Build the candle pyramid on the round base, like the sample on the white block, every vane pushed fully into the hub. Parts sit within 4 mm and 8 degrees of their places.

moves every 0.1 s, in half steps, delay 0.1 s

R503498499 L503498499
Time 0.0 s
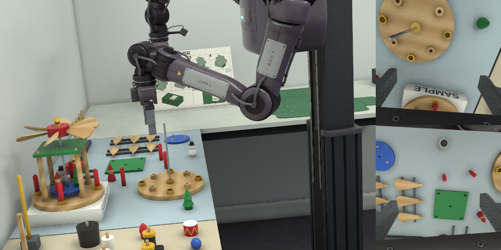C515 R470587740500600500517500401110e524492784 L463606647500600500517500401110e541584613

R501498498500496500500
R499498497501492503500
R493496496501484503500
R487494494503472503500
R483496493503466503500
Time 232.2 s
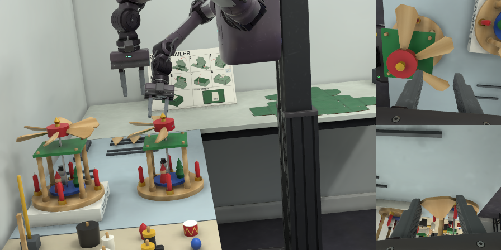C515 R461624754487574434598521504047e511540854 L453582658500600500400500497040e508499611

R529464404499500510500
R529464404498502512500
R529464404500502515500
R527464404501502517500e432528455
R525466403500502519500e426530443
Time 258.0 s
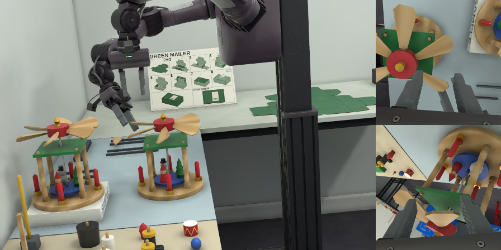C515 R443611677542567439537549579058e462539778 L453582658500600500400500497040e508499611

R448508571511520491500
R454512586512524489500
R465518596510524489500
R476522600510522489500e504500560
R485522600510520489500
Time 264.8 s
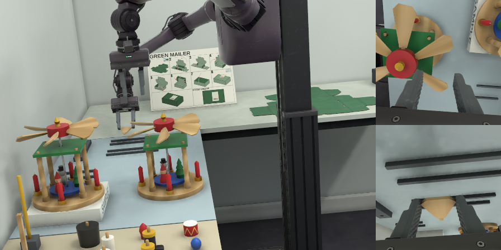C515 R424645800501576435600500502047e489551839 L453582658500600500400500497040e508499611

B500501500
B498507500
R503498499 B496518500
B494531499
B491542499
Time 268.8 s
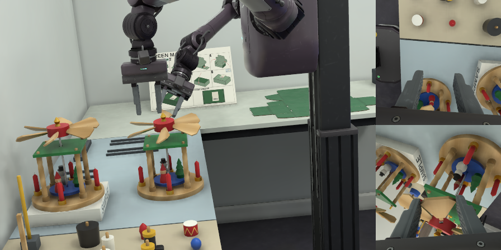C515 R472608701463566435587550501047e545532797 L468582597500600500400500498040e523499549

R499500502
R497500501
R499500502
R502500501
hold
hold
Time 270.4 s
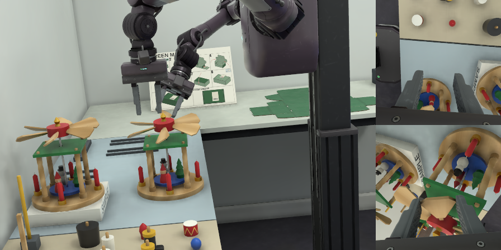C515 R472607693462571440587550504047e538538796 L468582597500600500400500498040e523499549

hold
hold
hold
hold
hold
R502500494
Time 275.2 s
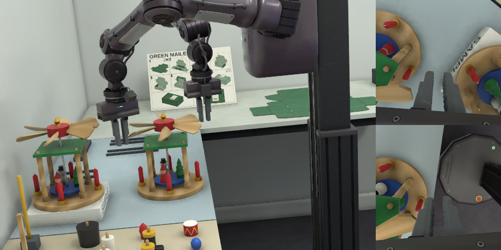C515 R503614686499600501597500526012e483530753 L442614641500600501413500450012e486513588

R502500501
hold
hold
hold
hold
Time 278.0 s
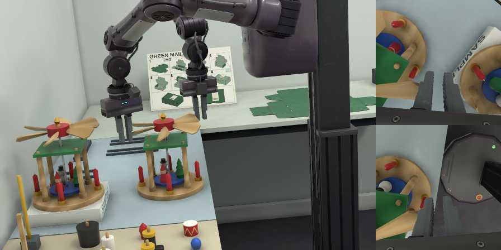C515 R500612687500600500597500526012e485518754 L445613641500600500413500450012e487511587

R452502550e535484555 L554502450
R437502545 L567500454
R431502537 L572502464
R428502527 L576504474
R427502517 L573502483
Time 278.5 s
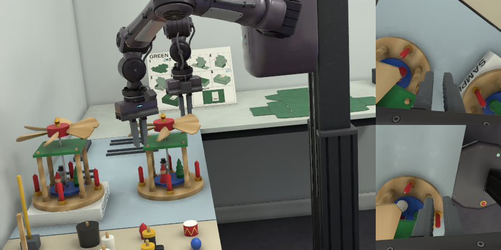C515 R485613699500600500597500526012e492516766 L461613629500600500413500450012e495510571

R444502505 L559500494
R465502497 L542500501
R484500491 L521500507e498494506
R497496489e491492482 L506498513
R504492489 L502492513
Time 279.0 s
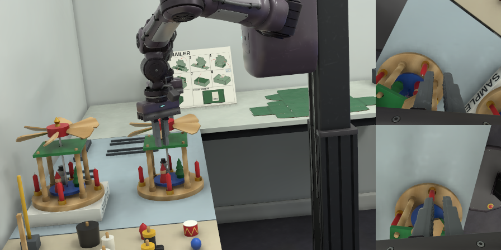C515 R473614699500600500597500526012e490516764 L472614629500600500413500450012e496510569

R504490489 L503490511
R503492490 L501492509
R502496492 L500496506
R502498492
hold
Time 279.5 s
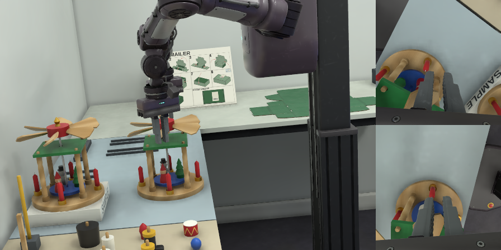C515 R473612697500600501597500526012e490515762 L472612631500600499413500450012e495509570

hold
R501498496 L503500499
R499498502 L504500495
R487498508 L519500487
R469500513 L538500485
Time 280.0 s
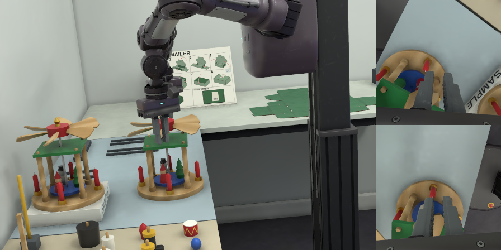C515 R472612698500600500597500526012e490515763 L473612630500600500413500450012e497509568

R441500500 L564500504
R419502483 L584502527
R409504469 L590504541e479502525
R411504457 L587502551e469502543
R420502443 L581502562e460504565
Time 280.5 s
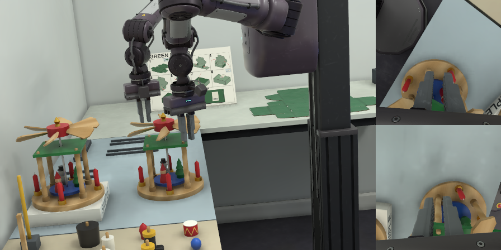C515 R450613693501600500597499526012e484516752 L494613637500600500413500450012e494510572

R433502434 L571502567e458506579
R456500442 L549502558
R478498457 L528500543
R499498477 L509500524
R510498489 L494498511
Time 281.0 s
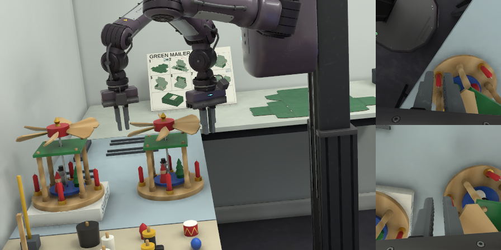C515 R439614679500600500597499526012e479518736 L505614650500600499413500450012e486512588

R514494494 L490492505
R512488495 L490488505
R509490499 L494492504
R511498497 L497498503
R509500497
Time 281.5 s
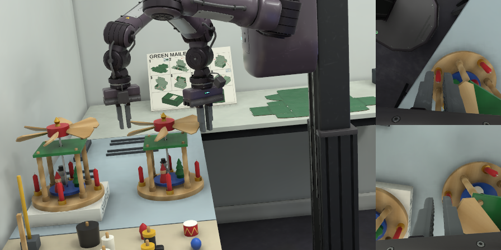C515 R441612678499600500597500526011e479517736 L503612651501600499413500450012e486511588

hold
L497498501
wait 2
R504500499 L502498501
R501498503 L505496497
R497486503 L508490496
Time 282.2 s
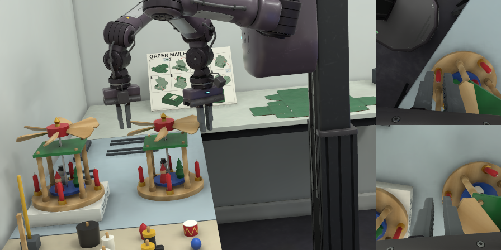C515 R441612678500600500597500526012e479517736 L504612651500600500413500450012e486511588

R489470507 L510478495
R477446518e507466498 L511458485496498494500
R466430533499498502540e513442498 L509440473490496486540
R456428551500498500540e514448502 L493436458490496484540e538446460
R448434563501498498540e511468504 L477438446492498485540e550440449
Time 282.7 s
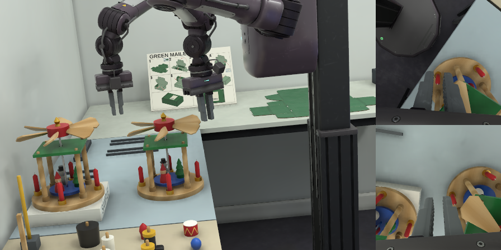C515 R433598686500600500596500527012e482506738 L504600645508600495415504448012e492502581

R443446568500500500540e506480500 L468448437498500493540e556462432
R444456564500502500540 L464458430503502503540e565472422
R460470546500502500540 L466466428506502513533e577474424
R478480529501502503533 L472472436509502518500e576490428
R493490515 L486480453506502514500
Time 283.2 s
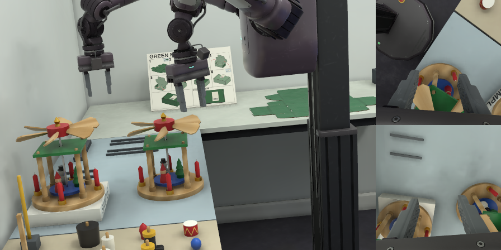C515 R419587700500600500597500526056e483502738 L495588627504600499414503449066e512494560

L492488472501502509500
L495494490
L498498499500500500500
hold
hold
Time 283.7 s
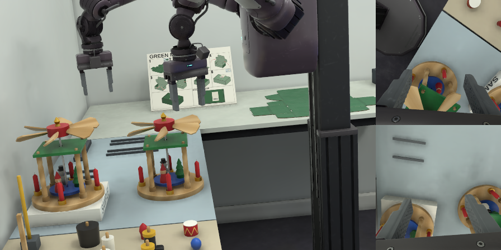C515 R419587701500600500597500526071e483502738 L493587623500600500413500450069e516495556

hold
L504498501
hold
hold
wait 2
R503500503 L503498503
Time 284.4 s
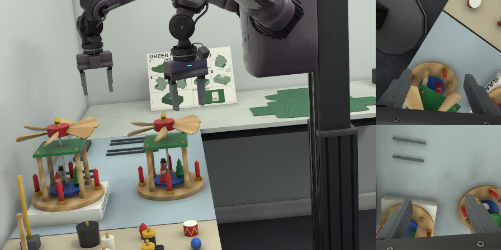C515 R419587701500600500597500526071e483502738 L493587623500600500413500450069e516495556

R504500506
hold
hold
hold
hold
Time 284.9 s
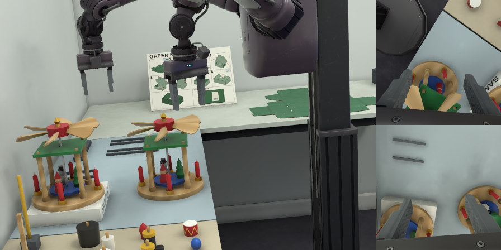C515 R419587701500600500597500526071e483502738 L493587623500600500413500450069e516495556

hold
hold
hold
hold
hold
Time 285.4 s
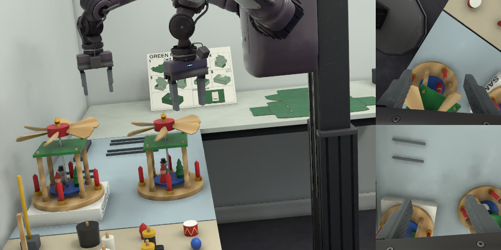C515 R419587701500600500597500526071e483502738 L493587623500600500413500450069e516495556

done
